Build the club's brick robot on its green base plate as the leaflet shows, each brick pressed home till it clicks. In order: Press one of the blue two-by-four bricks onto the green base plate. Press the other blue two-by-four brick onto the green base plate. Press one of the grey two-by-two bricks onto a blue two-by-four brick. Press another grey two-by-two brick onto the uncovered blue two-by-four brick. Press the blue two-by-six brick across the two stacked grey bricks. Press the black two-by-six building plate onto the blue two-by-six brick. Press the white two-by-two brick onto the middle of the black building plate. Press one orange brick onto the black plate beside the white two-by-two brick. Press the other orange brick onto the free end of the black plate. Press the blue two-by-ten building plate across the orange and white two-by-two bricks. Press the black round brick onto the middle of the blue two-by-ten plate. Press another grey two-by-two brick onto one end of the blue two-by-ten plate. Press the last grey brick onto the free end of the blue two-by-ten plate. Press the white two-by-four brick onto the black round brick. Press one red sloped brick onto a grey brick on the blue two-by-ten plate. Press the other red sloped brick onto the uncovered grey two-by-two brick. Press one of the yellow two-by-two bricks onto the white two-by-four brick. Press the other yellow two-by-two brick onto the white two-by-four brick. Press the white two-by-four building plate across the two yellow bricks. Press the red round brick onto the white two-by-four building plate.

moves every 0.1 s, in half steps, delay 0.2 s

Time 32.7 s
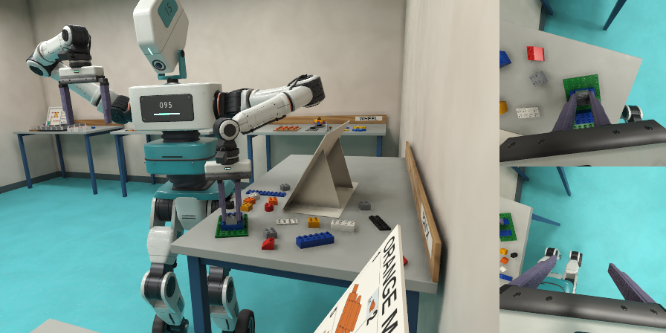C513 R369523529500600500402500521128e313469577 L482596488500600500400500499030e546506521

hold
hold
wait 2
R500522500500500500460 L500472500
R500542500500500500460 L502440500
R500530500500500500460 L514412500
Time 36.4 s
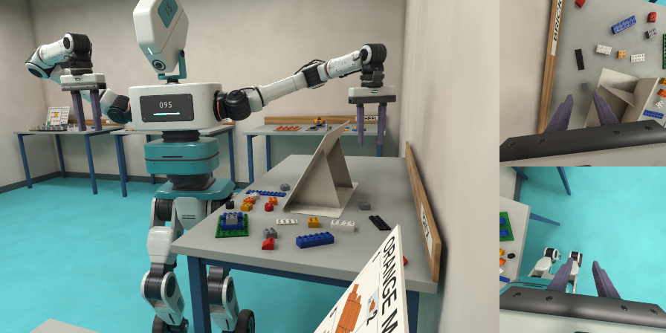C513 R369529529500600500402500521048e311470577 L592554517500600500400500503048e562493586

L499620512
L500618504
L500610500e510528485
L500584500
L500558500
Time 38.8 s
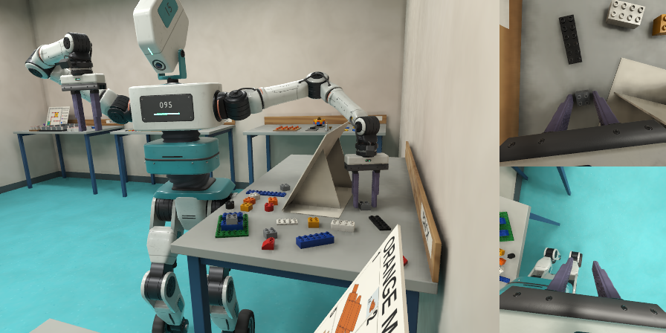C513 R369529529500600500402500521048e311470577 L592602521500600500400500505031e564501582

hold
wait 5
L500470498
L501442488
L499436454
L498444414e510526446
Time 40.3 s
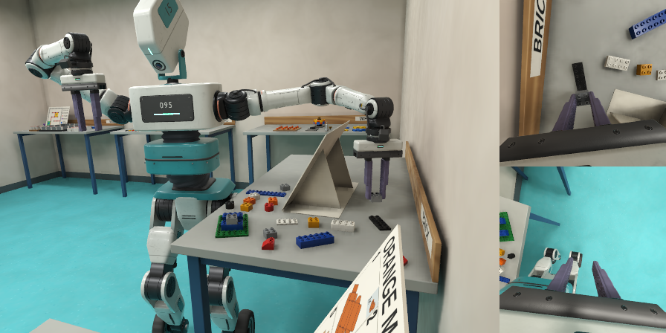C513 R369529529500600500402500521048e311470577 L590587487499600501400499504030e565511560

L428490418
L403484463500498496500
L388482503500498498500
L383482530
L382482540500498504500
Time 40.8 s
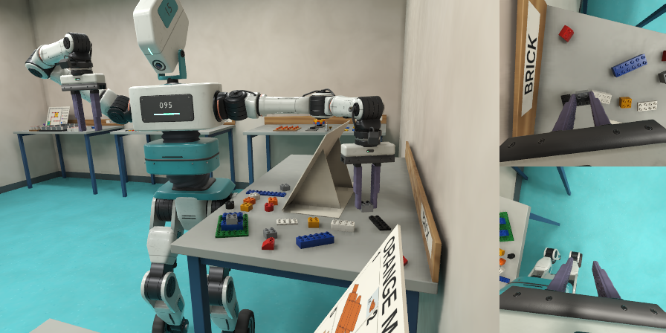C513 R369529529500600500402500521048e312470577 L570584474501600500400501502030e563517549

L382482544
L382482544502498502500
L382482544500498502500
L382484542500498504500
L382484544502498504500
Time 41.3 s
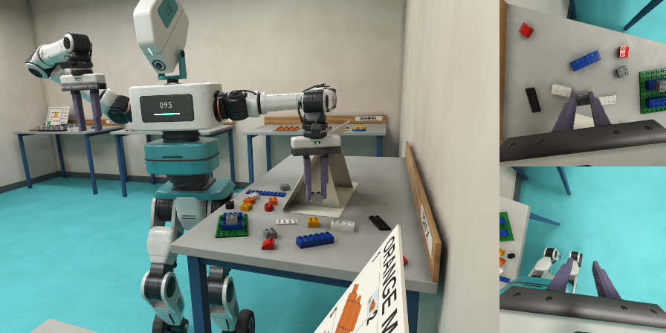C513 R369529529500600500402500521048e312470577 L537579485501600499400501500030e564513555

L380482544502498502500
L382482542
L382484542e480524436
L382492542502498502500e469522425
L386506540e460526420
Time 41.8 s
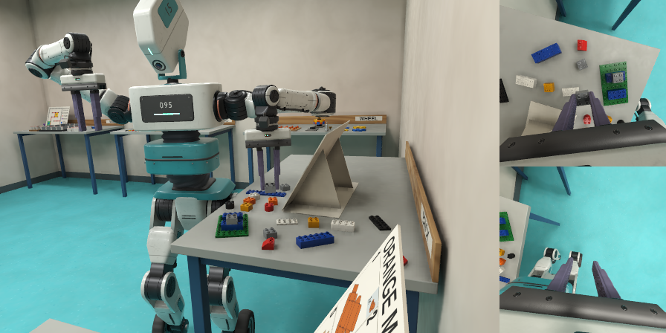C513 R369529529500600500402500521048e312470577 L502574497501600499400501499030e561518545

L404540536e462536434
L427570527
L457574515
L485564506
L500544502
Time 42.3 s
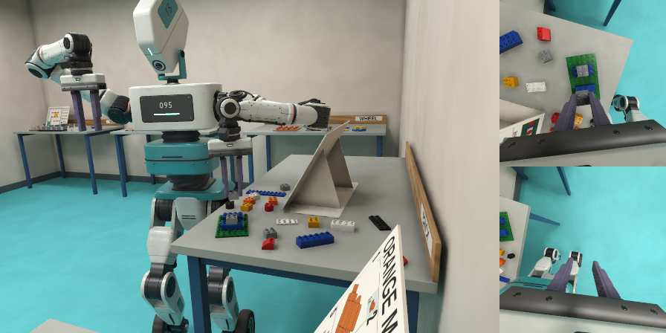C513 R369529529500600500402500521048e312470577 L482587504501600501400501498030e552527529

L502526500
L500514498
L500508500
L500504500
hold
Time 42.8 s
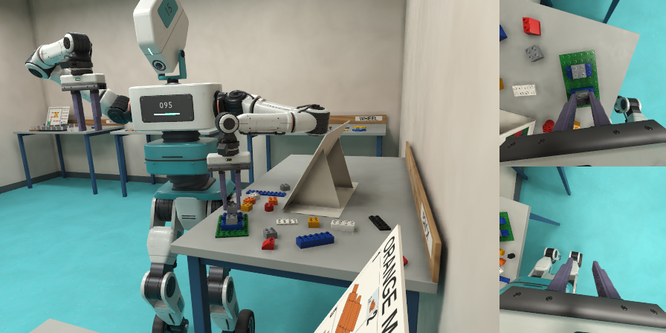C513 R369529529500600500402500521048e312470577 L482593504500600500400500498030e552530530

hold
hold
L502506500
L502510500
L502508502
hold
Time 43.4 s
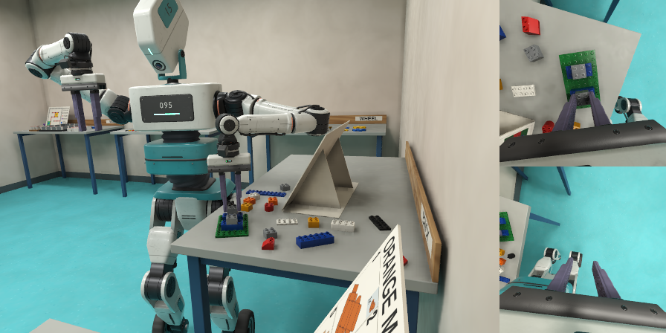C513 R369529529500600500402500521048e312470577 L482594504500600500400500498030e553530530

L500502500
L500502496
L498502498
L496504500
L498512502
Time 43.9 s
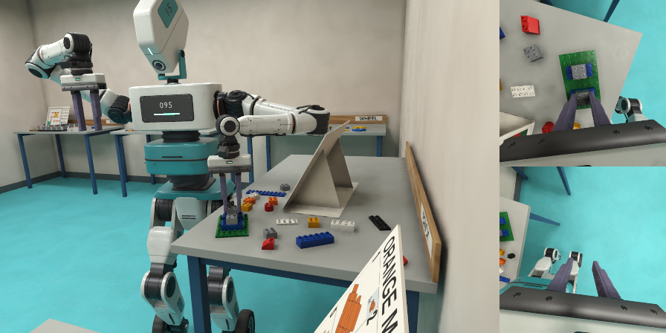C513 R369529529500600500402500521048e312470577 L482595504500600500400500498030e552530530

L500518502
L502520502
hold
hold
L500508502
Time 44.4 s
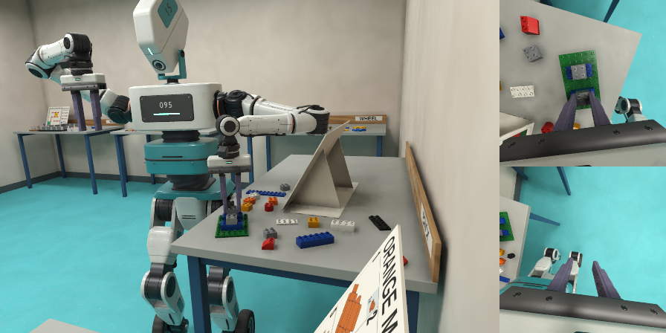C513 R369529530500600500402500521048e311470577 L482595504500600500400500498030e553530530

L500498502
hold
L500500500
L500502498
L498502498
L498500500
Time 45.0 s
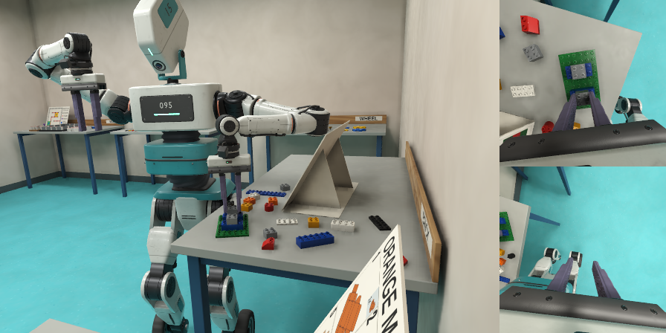C513 R369529529500600500402500521048e312471577 L482595504500600500400500498030e552530530

L500500504
L502500502
L504502500
L502510498
L500516498
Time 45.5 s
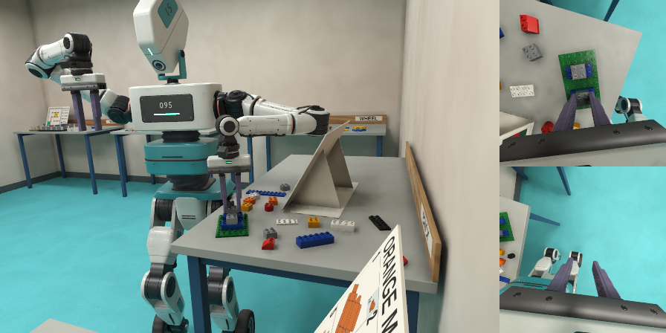C513 R369529529500600500402500521048e312470577 L482595505500600500400500498030e553530531

L498516498
hold
hold
L500506498
L500500498500500500518
hold
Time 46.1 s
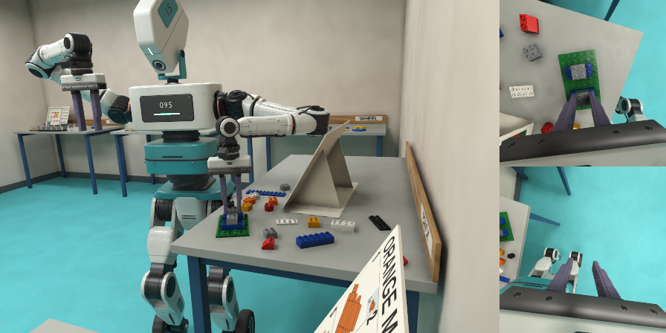C513 R369529529500600500402500521048e311471577 L482596505500600500400500498030e553530531

L498498500
hold
hold
hold
L504476498
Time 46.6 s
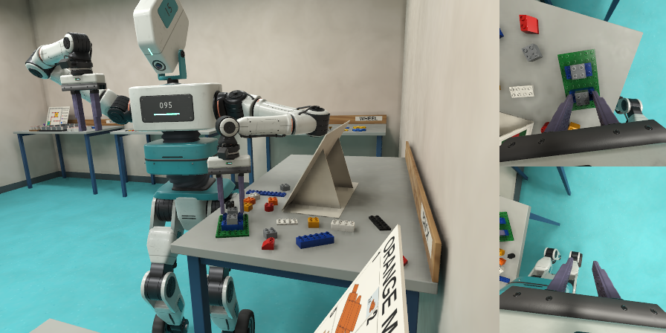C513 R369529529500600500402500521048e312470577 L482595504500600500400500498048e552530530

L513454490500504500500
L541456469500522500500
L568468448500542500500
L581484438500556500500
L581500436500566500500
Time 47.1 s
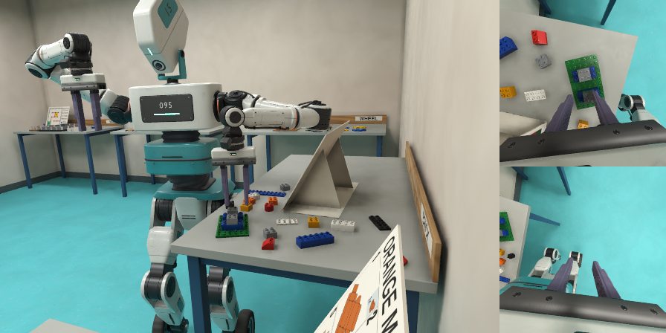C513 R369529529500600500402500521048e312470577 L491587498500600500401500515048e556525535

L577508438500570500500
L574508441500570498500
L574508443500570498500
L575510441498570500500
L581510438498568500500
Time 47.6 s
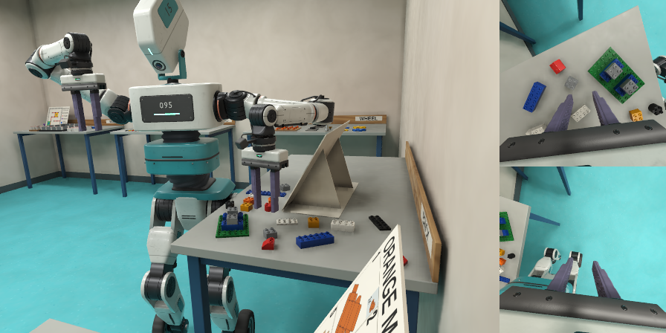C513 R369529529500600500402500521048e311470577 L512588481500600501429499571048e559523540

L585512435498564498500
L583514434498550498500
L575516439500532498500
L553522455500516498500
L531524474e492502487
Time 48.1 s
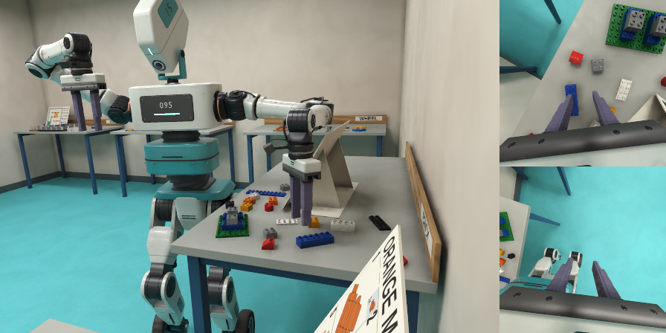C513 R369529529500600500402500521048e311470577 L534591464499600501472499596048e557525536

L515520488
L503512496
hold
L498502500
hold
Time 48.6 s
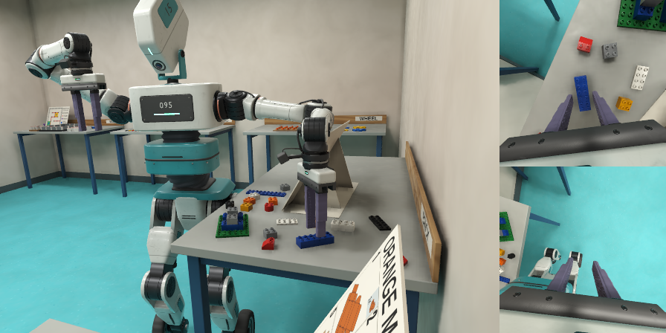C513 R369529529500600500402500521048e311470577 L539596461500600500475500597048e555526534

hold
hold
Le502488502
hold
Le502480500
hold
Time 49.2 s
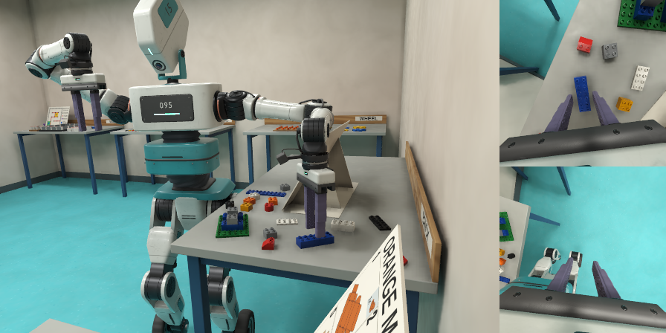C513 R369529529500600500402500521048e312471577 L539596461500600500475500597048e556524534

Le502480500
Le500480496
Le502480500
Le500482496
Re500500500 Le500480498
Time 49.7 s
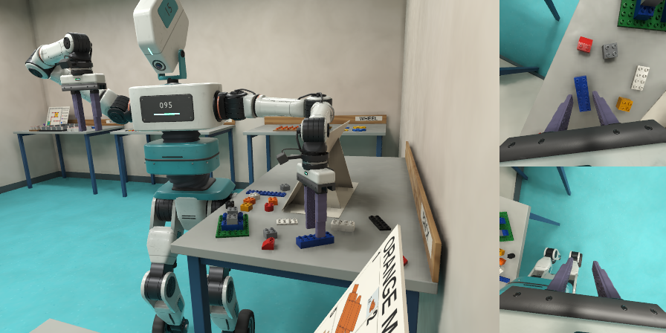C513 R369529529500600500402500521048e311470577 L539596461500600500474500597048e556519533

hold
Re500502500 Le498482498
hold
hold
hold
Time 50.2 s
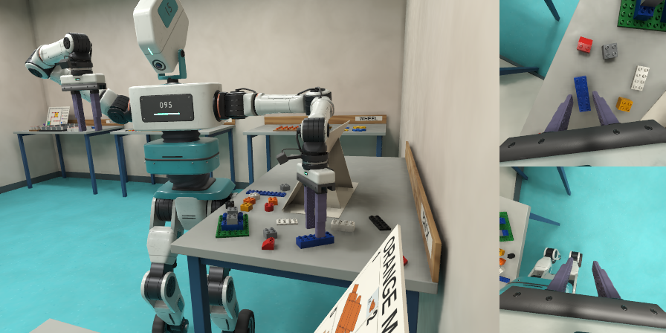C513 R369529529500600500402500521048e311470577 L539596461500600500474500597048e555514533

hold
L500518500
L500534500
L500532500
L500518500
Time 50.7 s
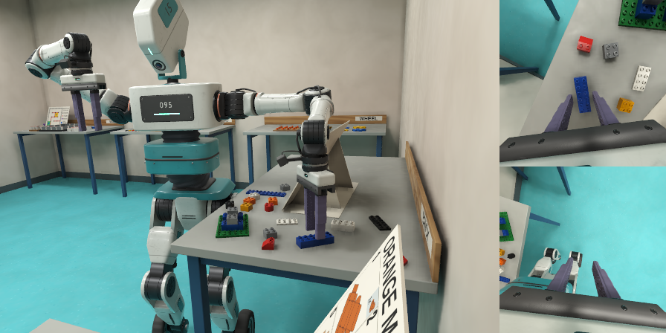C513 R369529529500600500402500521048e311470577 L539600461500600500474500597048e555515532

L500508500
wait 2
L500500500500500500460
L498500500500500500460
L500500500500500500460
L500500500
hold
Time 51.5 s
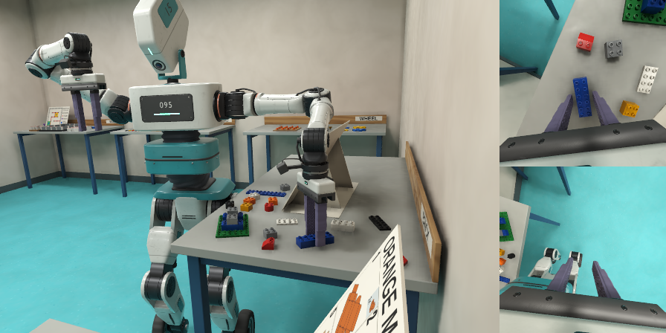C513 R369529529500600500402500521048e311470577 L539602461500600500474500597048e555516531

L500500500500500500469
hold
hold
L489476507500498500500
L472454517500492500500
L444450535500470500500
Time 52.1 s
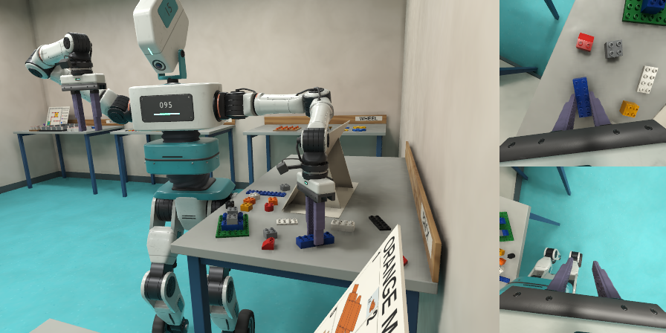C513 R369529529500600500402500521048e311470577 L538602461500600500474500597030e555515532

L420458552500446500500e511488523
L412470559500432500500e508490517
L416478556502426502500e503494506
L420482552502424502500e500494500
L422482552500422502500
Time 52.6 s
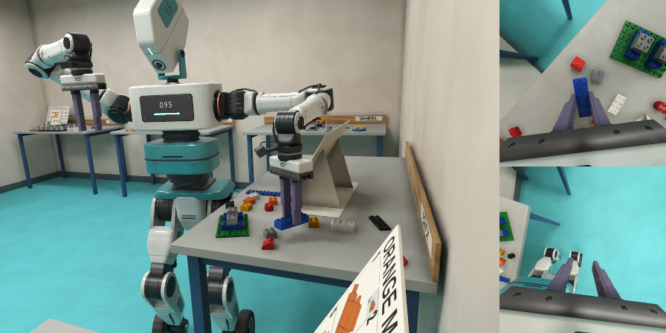C513 R369529529500600500402500521048e312471577 L520590473501600499436501577030e558513537

L418482554500422502500
L412482555500426502500
L406484560502436502500
L409486561502448502500
L427498549502470502500
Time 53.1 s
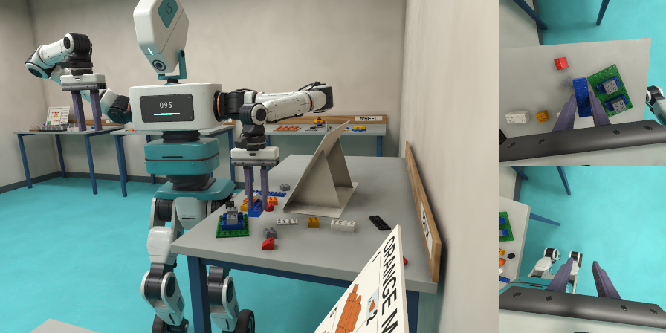C513 R369529529500600500402500521048e312470577 L497585487500600499401501517030e555511532

L449512532e476490471
L476520515
L493520505500498500500
L500514502
L500508498
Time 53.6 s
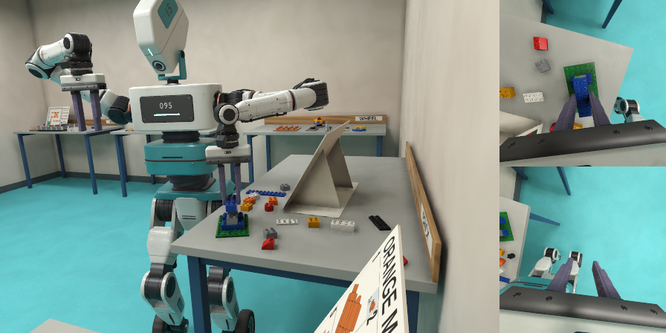C513 R369529529500600500402500521048e312471577 L482587497500600500400500499030e550509526

L500504498
hold
hold
L502506500
L502510498
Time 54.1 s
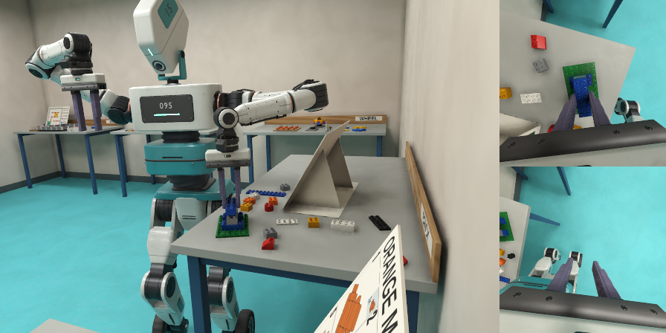C513 R369529529500600500402500521048e312471577 L482589497500600500400500498030e550510526

L504508498
hold
L502502498
L498502496
L498502500
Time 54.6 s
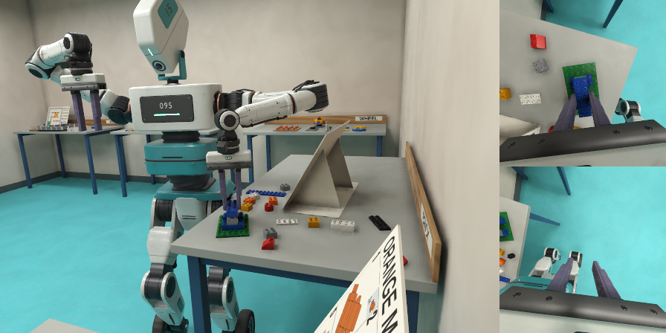C513 R369529529500600500402500521048e312471577 L483590496500600500400500498030e551510526

L498504502
L500516502
L500526502
L500528500
hold
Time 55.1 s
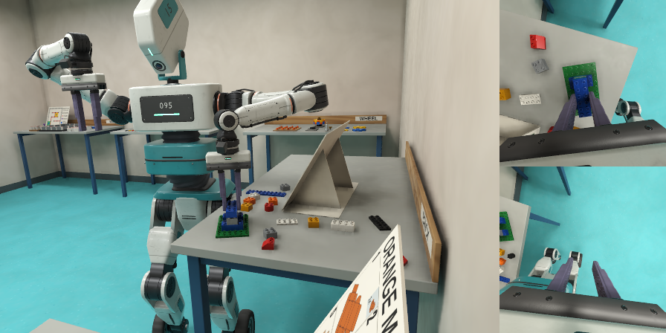C513 R369529530500600500402500521048e312471577 L482591496500600499400500498031e550511525

hold
L500512502
L500502502502500502518
L500500502
hold
hold
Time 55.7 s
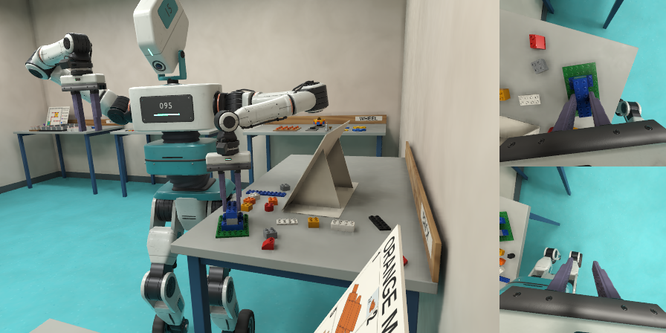C513 R369529529500600500402500521048e312471577 L482591496500600500400500498030e551511526

hold
L500500500
L500500500500500500500
hold
hold
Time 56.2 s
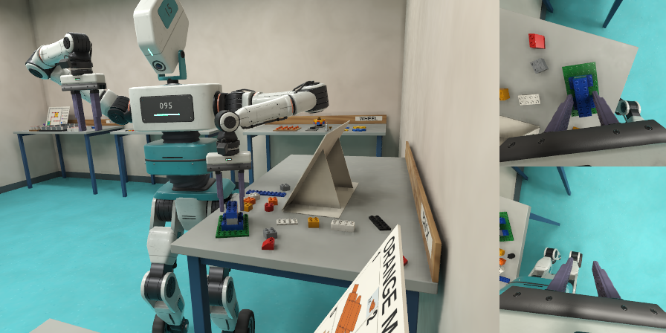C513 R369529529500600500402500521048e312471577 L482591497500600500400500498048e551511526

L505472495
L518446484
L550450460
L581470438
L600490428e520504532
L607504431e520504532
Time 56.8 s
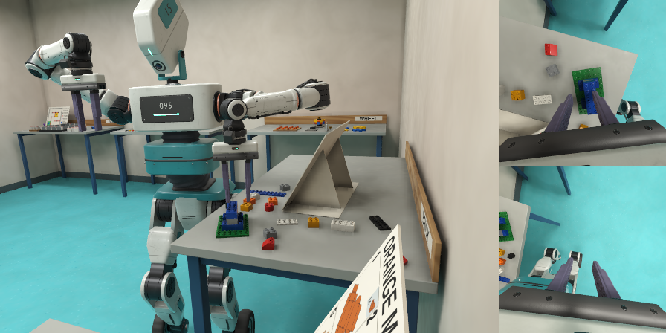C513 R369529529500600500402500521048e312471577 L493581488500600500400500498048e554510532

L612510444
L620512461500502498500
L627510483
L627510501498502498500
L626508513
